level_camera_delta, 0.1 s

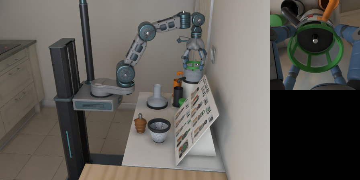R 340 505 1451, 0 100 0, 90 0 44, 107, tips 0 -62 157, 63 0 158, 0 64 158, -63 0 158. Base. Camera 761, -1 42 91, 100 2 0

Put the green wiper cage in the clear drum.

R500511500500500500485t500513499i480500498m500481498r520500498 B500500500
